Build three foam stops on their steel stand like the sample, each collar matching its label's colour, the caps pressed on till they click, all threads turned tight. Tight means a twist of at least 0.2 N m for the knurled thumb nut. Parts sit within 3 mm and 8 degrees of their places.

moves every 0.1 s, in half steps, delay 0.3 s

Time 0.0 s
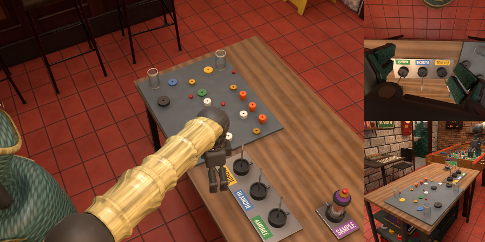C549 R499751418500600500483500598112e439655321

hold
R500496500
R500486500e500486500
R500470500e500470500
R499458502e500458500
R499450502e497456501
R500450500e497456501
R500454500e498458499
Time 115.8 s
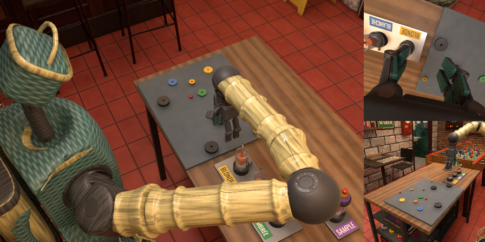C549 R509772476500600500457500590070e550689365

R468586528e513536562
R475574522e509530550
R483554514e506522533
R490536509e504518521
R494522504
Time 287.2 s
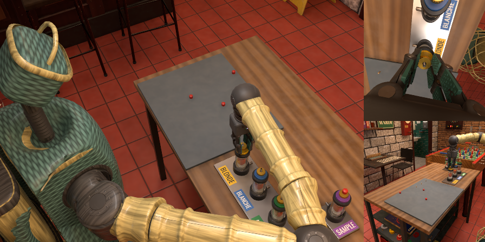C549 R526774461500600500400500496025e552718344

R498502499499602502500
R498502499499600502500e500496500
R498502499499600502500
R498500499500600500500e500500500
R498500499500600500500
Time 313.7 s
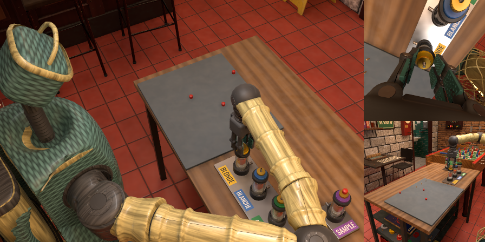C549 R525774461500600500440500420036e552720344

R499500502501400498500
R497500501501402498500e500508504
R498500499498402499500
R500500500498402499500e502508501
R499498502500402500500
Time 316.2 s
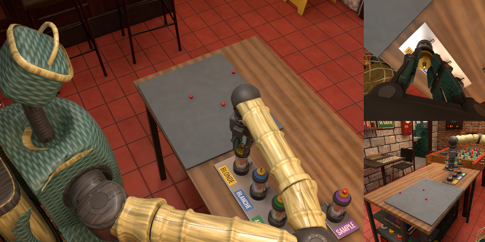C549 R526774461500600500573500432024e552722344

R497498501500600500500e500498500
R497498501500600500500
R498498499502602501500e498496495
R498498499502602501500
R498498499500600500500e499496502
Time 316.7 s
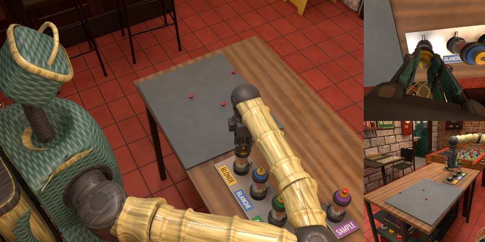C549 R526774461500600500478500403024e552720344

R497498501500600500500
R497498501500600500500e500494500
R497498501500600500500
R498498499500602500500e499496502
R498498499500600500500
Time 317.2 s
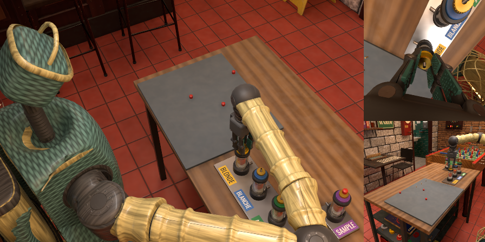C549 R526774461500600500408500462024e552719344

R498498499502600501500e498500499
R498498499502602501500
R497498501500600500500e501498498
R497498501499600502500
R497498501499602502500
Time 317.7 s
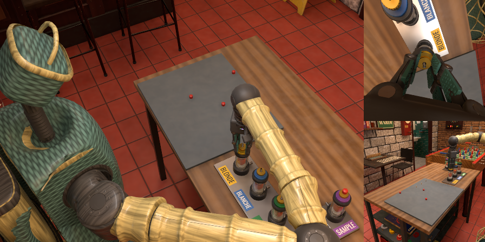C549 R526774461501600500416500554024e552717344

R498498499500602500500e499496502
R498498499500602500500
R500500500502602501500e498498499
R500500500502604501500
R497500501500602500500e500496500
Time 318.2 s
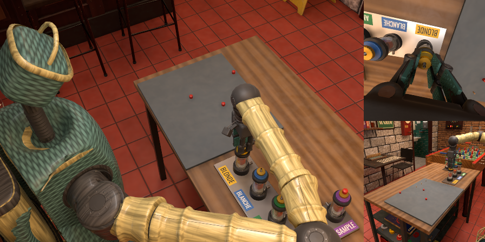C549 R526774461500600500484500599025e552716344

R497500501500602500500
R497500501499604502500e500496500
R497500501499586502500
R498500499500544500500
hold
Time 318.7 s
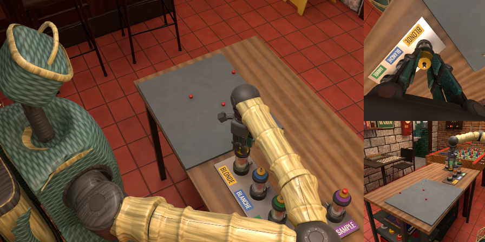C549 R526774461500600500571500571025e551714344

hold
R497498501500492500511
R497498501500480500500
R500498500500452500500e500504500
R500500500500426500500
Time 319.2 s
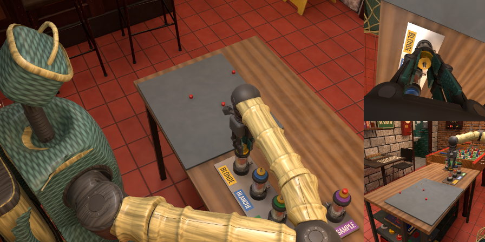C549 R526775461500600500588500547025e551714344

R500500500500416500500e501510503
R499500502500414500500
R499500502500416500500e501506503
R499500502501420498500
R500500500500450500500
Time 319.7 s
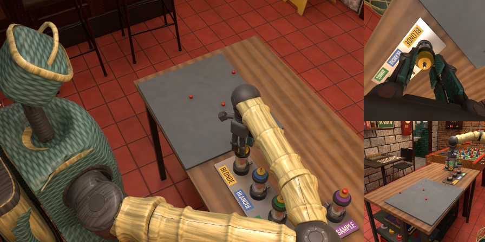C549 R526774461500600500541500591036e552715344

hold
hold
R497498501501500498480
hold
hold
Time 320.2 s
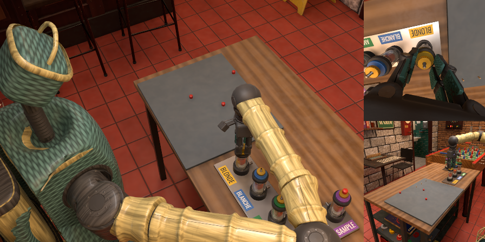C549 R526775461499600500503500600036e552715344

hold
R497500501499508502500
R499500502499538502500e501504503
R497500501500570500500
R497500501500586500500e500500500
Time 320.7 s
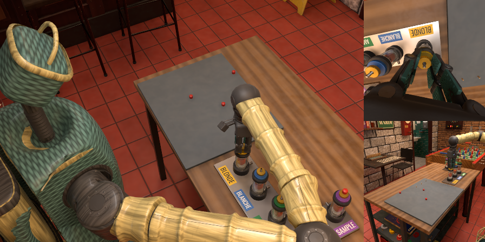C549 R526774461500600500505500600025e552715344

R498500499500584500500
R500500500500554500500
hold
hold
hold
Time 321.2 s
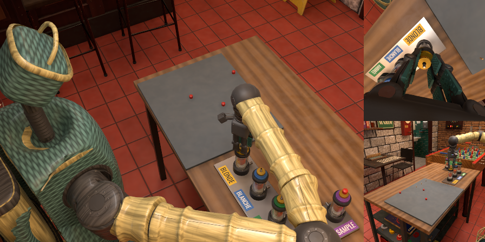C549 R526774461500600500563500578025e551714344

R497500501500502500517
hold
hold
hold
R500500500
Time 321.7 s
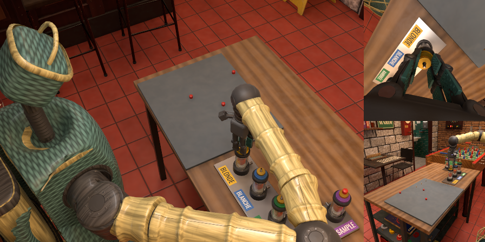C549 R526774461500600500564500577039e551714344

hold
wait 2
R499478502
R498456504500500500493
R496444515500498500500e501480518
R495448533500494500500e506482537
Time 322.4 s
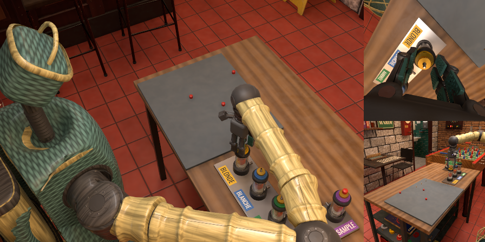C549 R526771461500600500564500576042e551714344

R492470564500490500500e513480566
R489496591500488500500e517484597
R486522603498488499500e518494610
R484540602500488500500e514506610
R485550600500486500500e510512602
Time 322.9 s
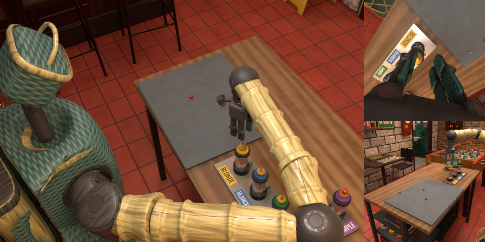C549 R524763474500600500559500581035e554708358

R486554598502486501500e506518603
R486554598503488499500e502524601
R486554598503488499500e497522599
R486554598503486499500e492524599
R488554599503486499500e489526596
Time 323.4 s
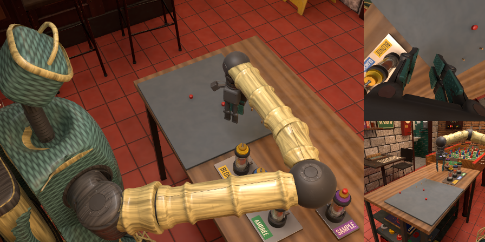C549 R521776501500600499549501587035e556712387

R488554599503486499500e485532600
R488554595501486498500e481532594
R488550588501486498500e479526585
R489546576503488499500e479530574
R494534554503488499500
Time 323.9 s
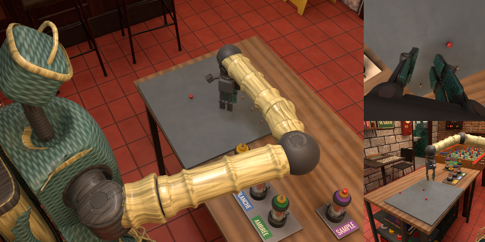C549 R517790528500600499538501593035e553719415

R497528532503490499500
R497518516503494499500
R498510510502496501500
hold
hold
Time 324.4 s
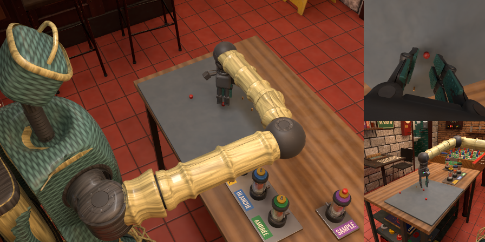C549 R516800542500600500528500596035e549724428

R500500500
hold
hold
hold
R501500498
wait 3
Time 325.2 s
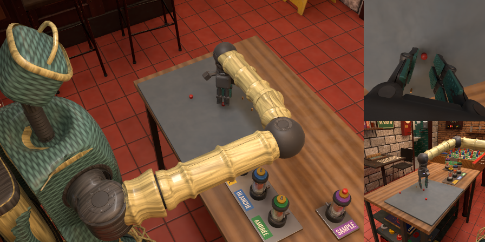C549 R516800542500600500528500596035e549724428

R496514498
R493528497
R494530498e500516500
R498524499e501518503
R500516500e499514502
R500508500
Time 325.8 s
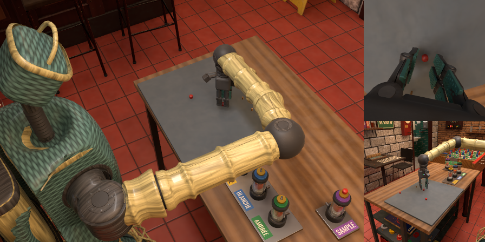C549 R515804541500600500528500596035e549726428

R498508499
hold
hold
R499500502500500500465
hold
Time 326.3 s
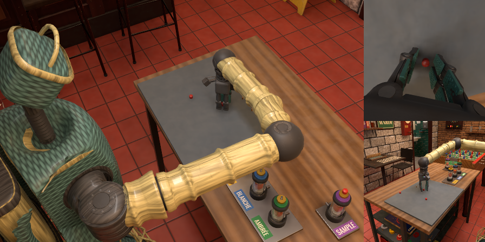C549 R515807541500600500528500596035e549728428

hold
hold
hold
hold
R501480492
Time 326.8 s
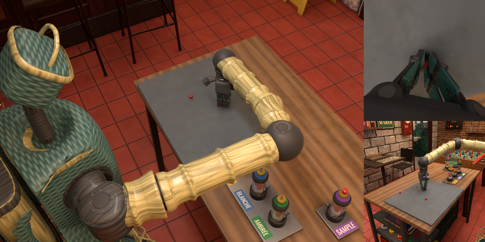C549 R515807542500600500528500596011e549728428

R503458482501496498500
R511444455500494500500e514472456
R517440429498492499500e523472427
R524444413499490502500e524474414
R525444406499488502500e522472403
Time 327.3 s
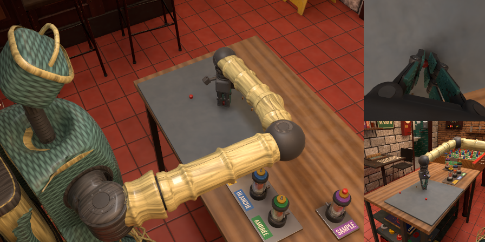C549 R516800537500600500525499597011e550723423

R526444404497488501500e518474403
R524446404498488499500e512476405
R526446404497488501500e509478404
R527446403497490501500e506478396
R526446404497490501500e501480402
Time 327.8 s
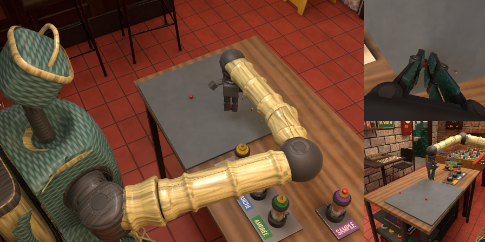C549 R522786515500600501516499599011e556716397

R525446406498488499500e497484401
R526446404498488499500e492488401
R525448402497488501500e488490401
R527454401497488501500e484492395
R528462399497490501500e480500394
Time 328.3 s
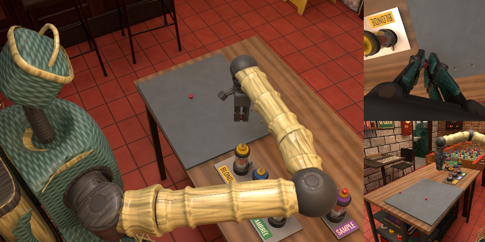C549 R529770486501600501504499600011e556712368

R527476396497490501500e477512392
R529490393498488499500e471518390
R529498391498488499500e466526385
R529498391498490499500e461530388
R529500393497490501500
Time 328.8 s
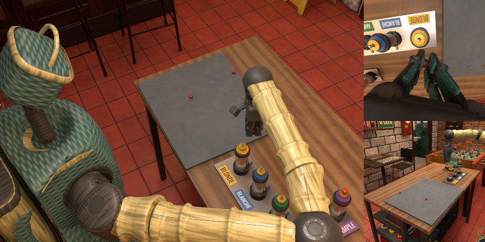C549 R537762458500600501494499600010e549713339

R529500391497488501500
R528500390498488499500
R526500394498490499500
R525504402498490499500
R521508420497490501500
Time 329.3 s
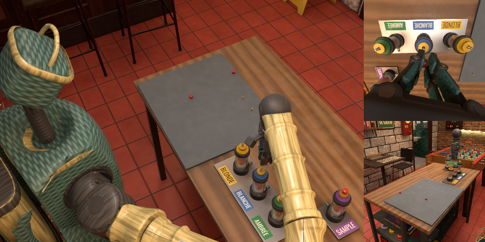C549 R544762431500600501484499599010e536721310

R516514444497492501500
R509520469
R504520486
R502512496
R500506500
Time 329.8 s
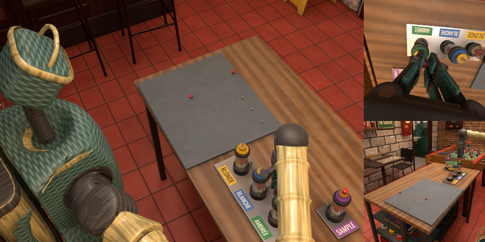C549 R550765409500600500476500597010e525727294

hold
hold
hold
hold
hold
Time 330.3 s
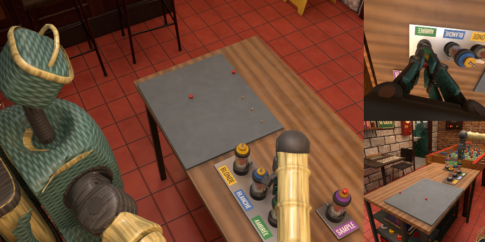C549 R550767409500600500476500597010e524728293

R497498501
hold
R499498502
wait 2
R499506502
R501512503
R502516501
R502518501
R499518502
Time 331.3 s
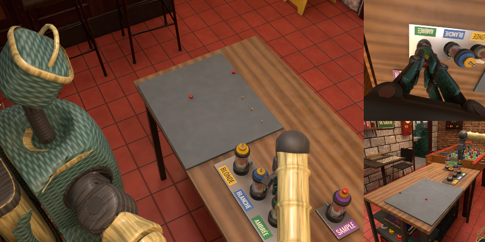C549 R550768409500600500476500597010e525728293

R497516501
R497512501
hold
hold
R497502501
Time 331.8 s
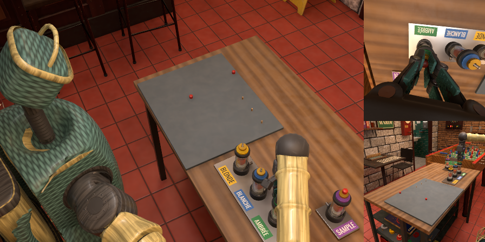C549 R550771409500600500476500597010e524728293

R497494501
R497492501
hold
hold
R497492501501500498519
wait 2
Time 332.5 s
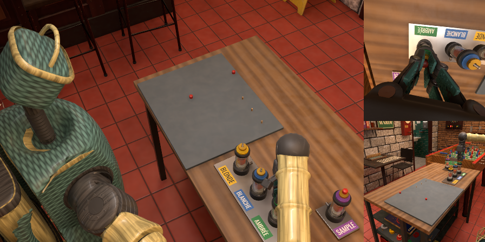C549 R550771409500600500476500597010e525729293

hold
hold
hold
hold
R498478504500500500506
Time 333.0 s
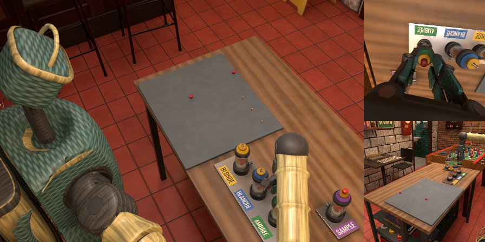C549 R550770409501600500476500597029e524728293

R497458507
R487454525
R475464548499498502500e533480540
R465480576e547476562
R457494595e556472578
R452500601e556470587
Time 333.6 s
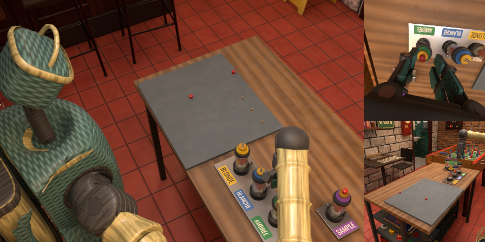C549 R548762412500600500476500597035e528725298

R450502602500498500500e555470595
R449502604e551472598
R451504603
R452504601502498501500
R452502601e535474611
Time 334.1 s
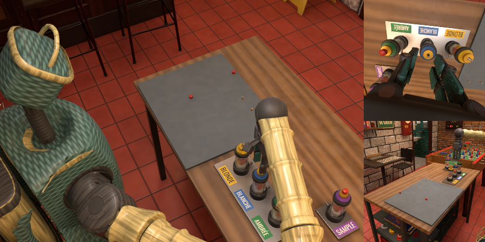C549 R537761438500600499475501597035e543717323

R450504602e532480614
R450508602e526482618
R452516601502498501500e520486615
R454524598e515494613
R455534596e511500611
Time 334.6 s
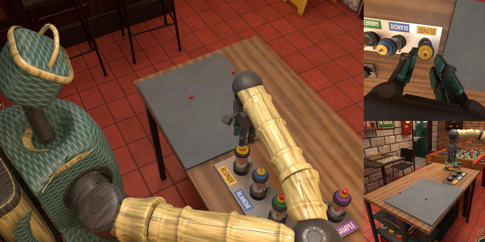C549 R523762466500600499474501596035e553710354

R455540596503498499500e506506613
R457542595e501508609
R455542594e497512608
R455542596e492514610
R456542597502498501500e487514607
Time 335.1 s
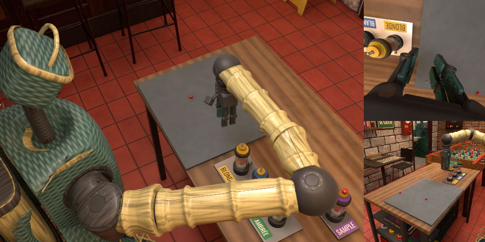C549 R510772496500600499472501596035e556710385

R457542595e481516605
R458540593e478520602
R455542594e474522602
R455542596503498499500e471524598
R457542595e465522598
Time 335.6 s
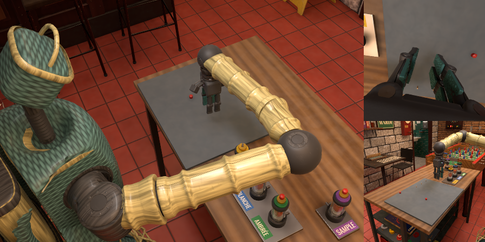C549 R498783522500600499471501596035e551714415

R458542593e462528593
R464538585503498499500e463526582
R467536573e463520571
R477528553e472516551
R486522533e482514532
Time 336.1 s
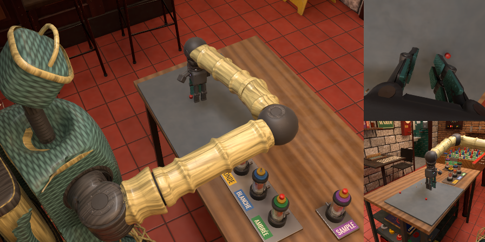C549 R486794547500600499470501595035e542721442

R495514517e491508516
R499512508e497510507
R498506504
hold
hold
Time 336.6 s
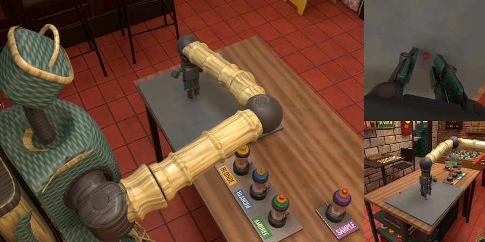C549 R482800555500600500470500595035e537724451

hold
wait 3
R501500498
hold
hold
hold
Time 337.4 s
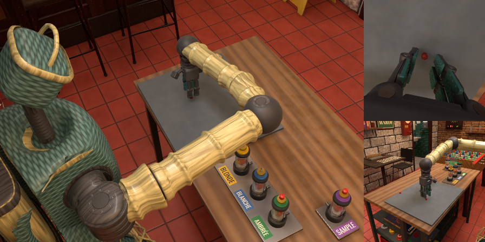C549 R482800556500600500469500595035e537724450

R498514499
R496528498
R496530498
R498522499e498516504
R498516499500498500500e499514502
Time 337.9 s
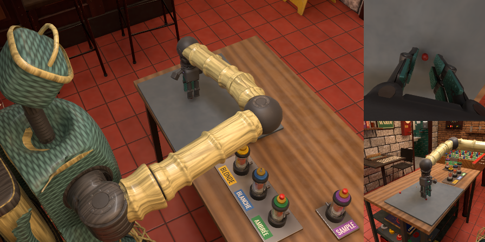C549 R482804555500600500469500595035e537725451

R500512500e499508502
Re499502502
hold
hold
R500500500500500500464
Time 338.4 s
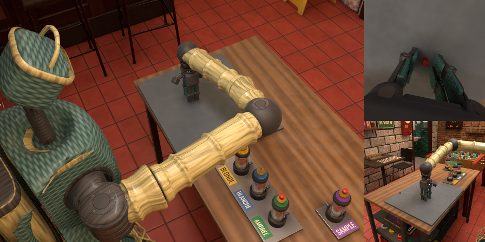C549 R482807555500600500469500595036e537728451

hold
hold
hold
hold
hold
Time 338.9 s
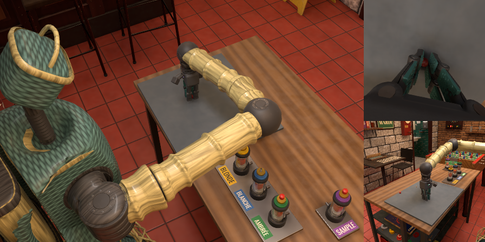C549 R482807555500600500469500595010e537728451

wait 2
R502480494
R507462483
R517450460
R530450435e537472435
R539452419499498502500e544478417
